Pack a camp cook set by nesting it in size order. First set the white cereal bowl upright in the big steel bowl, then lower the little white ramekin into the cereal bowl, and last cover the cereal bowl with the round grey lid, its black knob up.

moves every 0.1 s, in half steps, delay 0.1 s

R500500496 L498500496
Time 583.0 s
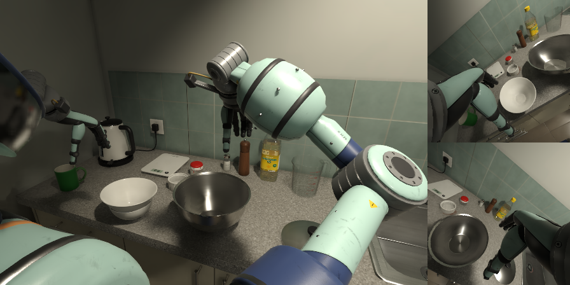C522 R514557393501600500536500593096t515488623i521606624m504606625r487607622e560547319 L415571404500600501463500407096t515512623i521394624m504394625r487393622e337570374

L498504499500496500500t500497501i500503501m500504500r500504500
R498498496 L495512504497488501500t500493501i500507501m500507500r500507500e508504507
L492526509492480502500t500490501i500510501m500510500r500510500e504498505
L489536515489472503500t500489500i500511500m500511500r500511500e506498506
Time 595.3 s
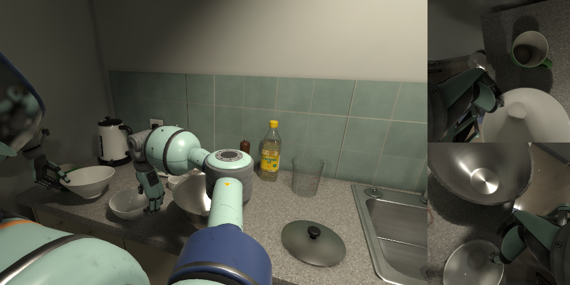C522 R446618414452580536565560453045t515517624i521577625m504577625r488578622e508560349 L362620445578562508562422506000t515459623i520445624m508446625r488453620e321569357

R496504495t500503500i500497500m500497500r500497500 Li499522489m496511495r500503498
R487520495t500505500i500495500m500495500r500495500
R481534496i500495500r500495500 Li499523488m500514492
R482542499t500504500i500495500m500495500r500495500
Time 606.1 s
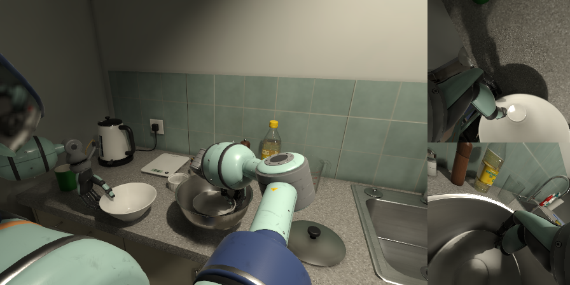C522 R517628424506600503591493540000t515543622i522556625m503553625r488549621e533559341 L408627428577562484561421488034t515478624i521429625m504429625r488429621e331577367

R495506497t499500500i499500500m499501500r500501499
Rt500499500i500501500r500501499
Rt500496499i500504499m498504499r500504500
Rt500491500i500507499m499509500r500507500
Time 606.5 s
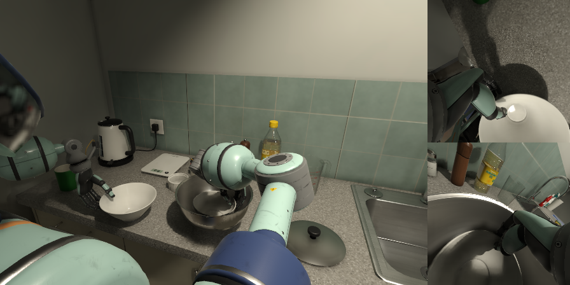C522 R517628424507600504591492540000t515541623i521558626m502554624r488551621e533559341 L408628429577562484561421488034t515478624i521429625m504429625r488429621e331577367

Rt500489501i500505500m500511501r500512501
Rt500493502i500502501m502511503r500509500
R500500496t500498502i500498501m503509503
R497498494
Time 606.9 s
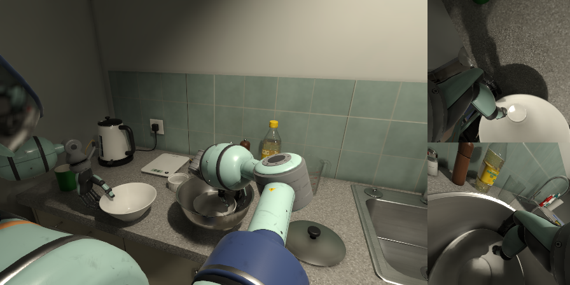C522 R517629424507600503591493540017t515532623i521564625m502563624r488561622e533559341 L408628429577562484561421488034t515478624i521429625m504429625r488429621e331577367

R495498493m503503501
Ri499497499m502500501
Ri499496499m500498500
Rm499495499
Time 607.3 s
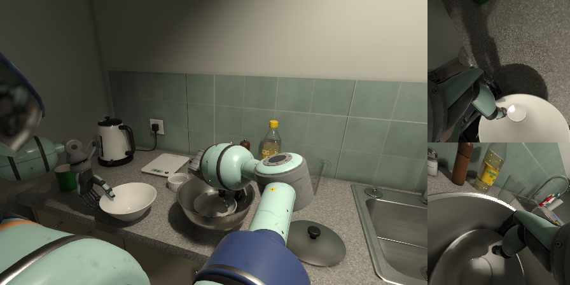C522 R516629424507600503591493540018t515532625i521564626m506567626r488562621e533559341 L408628429577562484561421488034t515478624i521429625m504429625r488429621e331577367

Ri500496499
R498494496499500497500 L492490498t500503500i500496500m500497500r500496500
R501482498502500492500 L481474501t500507500i500493500m500493500r500493500
R501462498504500489500 L472456505502502501500t500510500i500490500m500490500r500490500
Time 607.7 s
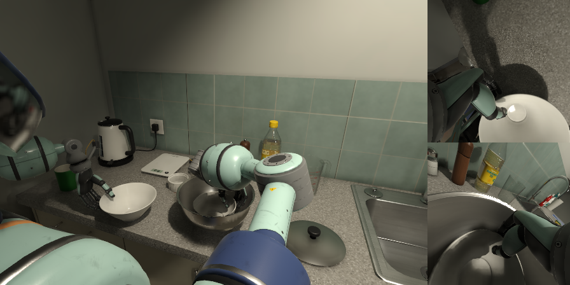C522 R516629424507600503591492540015t515532625i521562625m505563625r488562621e532559341 L408627429577562484561421488035t515478624i521428625m504428625r488428621e331577367

R502440497506500490500 L467442509502504501500t500511500i500489500m500489500r500489500
R504422493504498493500i500500499 L484440516501510505500t500511500i500489500m500489500r500489500
R512408491501498498500i500501500 L521448528504520514500t500512500i500489500m500489500r500489500
R531418481498494503500i500502501 L554458535507528520500t501512500i500489500m500489500r500489500
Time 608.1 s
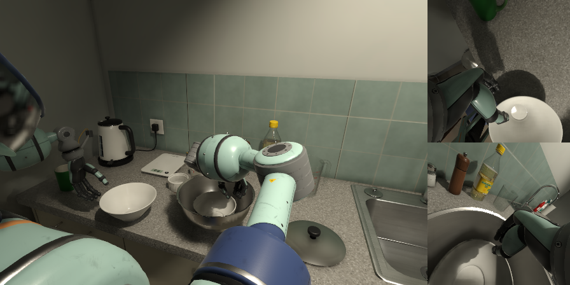C522 R517617424514599507590484540014t515532625i521559625m505563625r488562621e533552341 L402616431575564481562423485060t514490625i521415625m504415625r487415622e330573367

R564452465497492505500 L563464538508530523500t501512500i500489500m500489500r500489500
R589480449496490507500 L566468538510530522500t500511499m500489500r500490500
R596492444496490507500 L565470535511530520500t500511498i500492499m500489500r500489500
R594494443497490505500 L565476532511530520500i500493499m500492500
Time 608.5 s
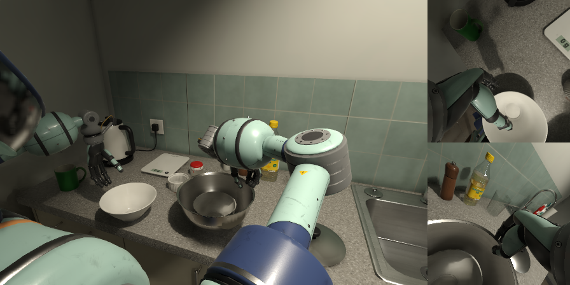C522 R529605418511599506588488546015t515532625i521562626m505563625r488562621e546544331 L414609440559575471567434467088t515505625i521402625m504402625r487401622e348571380

R592496444497490505500 L564482534512530519500i500494499r500495500
R592502447497490505500 L564488537515530518500
R594508448497490505500 L564492537516530516500e610474528
R592518447497490505500 L565496535516530516500e609478519
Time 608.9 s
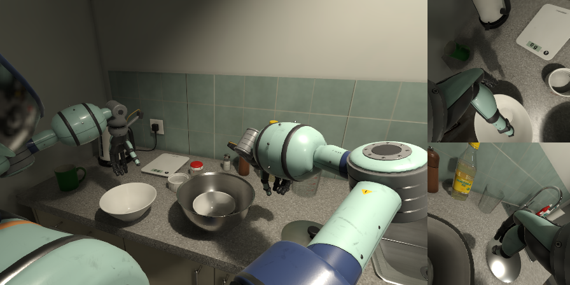C522 R550605407506600504585492552015t515532625i521561626m505563625r488562621e563544315 L427605448540585466566448446096t515512623i521394624m504394625r487393622e367567388

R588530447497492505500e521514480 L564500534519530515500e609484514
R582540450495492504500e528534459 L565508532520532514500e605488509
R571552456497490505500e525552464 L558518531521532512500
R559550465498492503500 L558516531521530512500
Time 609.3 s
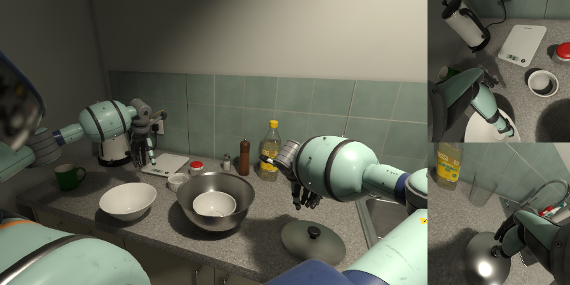C522 R567610398503600502582496557015t515532625i521561626m505563625r488562621e573548299 L439605456523592469558461428096t515512623i521394624m504394625r487393622e384562391

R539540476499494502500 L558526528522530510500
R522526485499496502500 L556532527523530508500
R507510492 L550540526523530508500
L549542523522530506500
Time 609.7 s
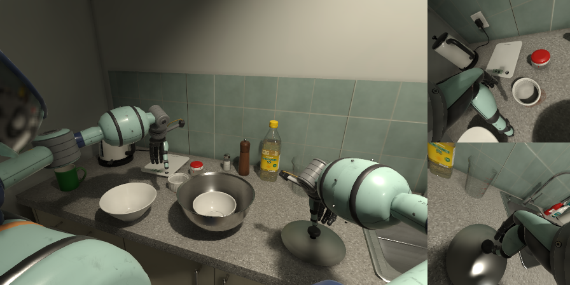C522 R579621391500600500578500563015t515532625i521561626m505563625r488562621e577553292 L453611465507598481540480410096t515512623i521394624m504394625r487393622e397563391

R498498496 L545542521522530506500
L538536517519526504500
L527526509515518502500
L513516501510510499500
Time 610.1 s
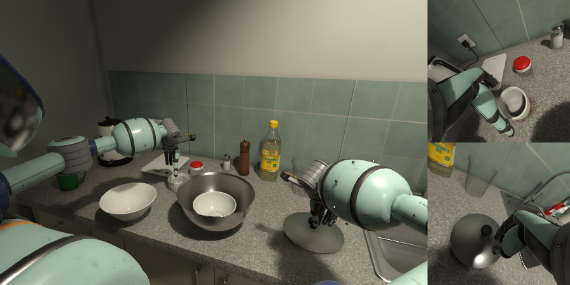C522 R579621391500600500578500563015t515532625i521561626m505563625r488562621e577553292 L463619472500600495520495402096t515512623i521394624m504394625r487393622e405567389

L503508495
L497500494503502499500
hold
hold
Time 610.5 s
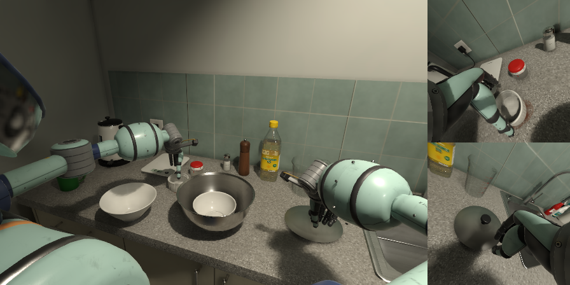C522 R579621391500600500578500563015t515532625i521561626m505563625r488562621e577553292 L465622473499600500515500401096t515512623i521394624m504394625r487393622e406569389

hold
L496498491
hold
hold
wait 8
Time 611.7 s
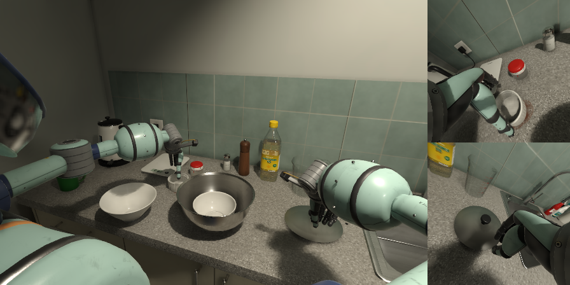C522 R579621391500600500578500563015t515532625i521561626m505563625r488562621e577553292 L465622473499600500515500401096t515512623i521394624m504394625r487393622e406569389

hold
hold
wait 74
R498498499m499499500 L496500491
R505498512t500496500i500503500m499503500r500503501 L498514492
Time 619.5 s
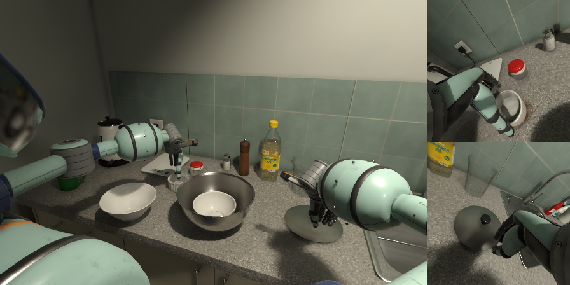C522 R579621391500600500578500563015t515532625i521561626m505563625r488562621e577553292 L466622473499600500515500401096t515512623i521394624m504394625r487393622e406569389

R511498529t500493500i500507500m500506500r500507501 L499528493
R516500548t500490500i500510500m500510500r500510500 L501536494
R522500563t500489500i500511500m500511500r500511500 L499538493
R524498567t500489500i500511500m500511500r500511500 L496534491
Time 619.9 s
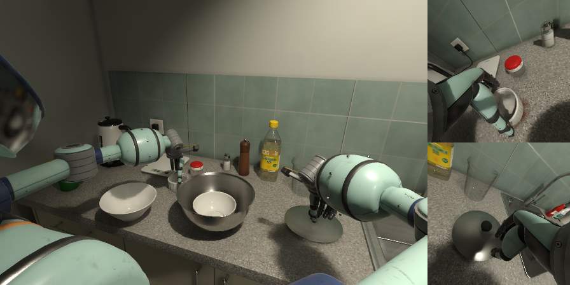C522 R582621400500600500578500563030t515524625i521569626m504570625r488570622e574554298 L466629473499600500515500401096t515512623i521394624m504394625r487393622e408572388

R521496560t500488500i500511500m500511500r500511500 L494524490
R514496545t500489500i500511500m500510500r500511500 L495512488
R509496528m500507500
R506496510
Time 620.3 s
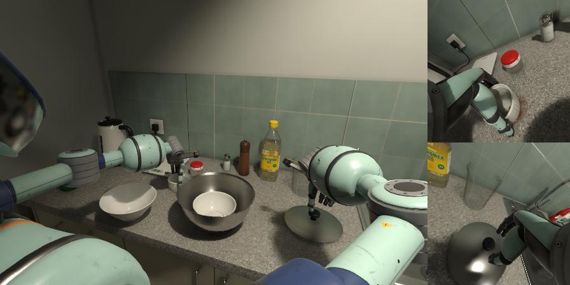C522 R586621412500600500578500563054t515512625i521581626m504582625r488582622e568556310 L466634474499600500515500401096t515512623i521394624m504394625r487393622e410575387

R500496500
hold
hold
hold
hold
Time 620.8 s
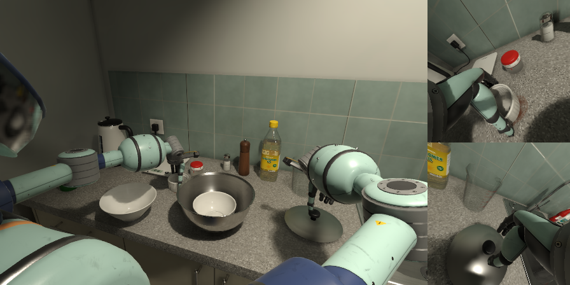C522 R587621414500600500578500563061t515509625i521585626m504585625r488586622e567556312 L466634474499600500515500401096t515512623i521394624m504394625r487393622e410575387

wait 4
Lt500493502i500501500m500502500r500501500
Lt500489502i500504501m500505500r500505500
Li500507501m500508500r500508500
Li500508501m500510500r500510500
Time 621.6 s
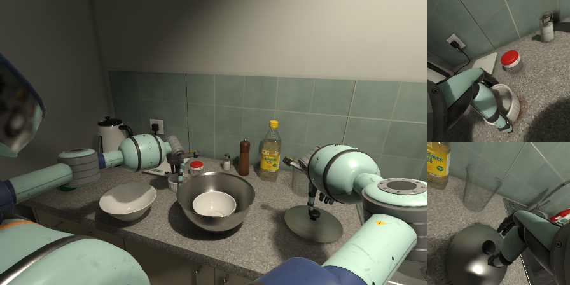C522 R587621414500600500578500563061t515509625i521585626m504585625r488586622e567556312 L466634474499600500515500401093t515505624i521397625m504397625r487396622e410575387

Lt500502500m500505500r500510500
Li500505500m500501500r500504500
Li500504500r500504500
Li500504500
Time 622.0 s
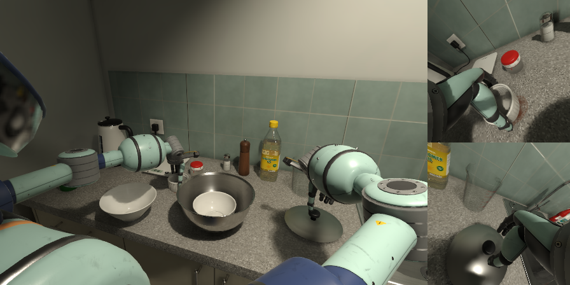C522 R587621414500600500578500563061t515509625i521585626m504585625r488586622e567556312 L466634474499600500515500401087t515505625i521405626m504402625r487406622e410575387

Lt500484502i499507501m500505500
Lt501465501i499517501m500511500
Lt502448495i499527499m500515499r500501500
Lt502452495i499528499m500515499r500508500
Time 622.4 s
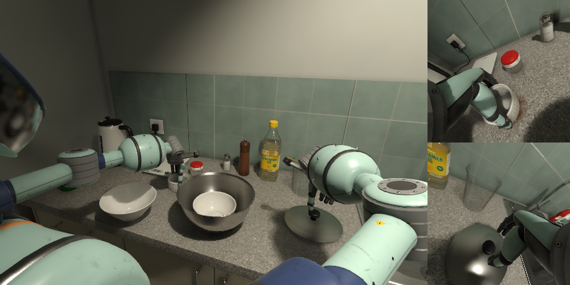C522 R587621414500600500578500563061t515509625i521585626m504585625r488586622e567556312 L467634474499600500515500401081t516500625i521406626m504403625r487407622e410575387

Lt502454494i499530498m500517499
Lr501509500
Lt501454494m501517499r501509500
L494494487
L497476485
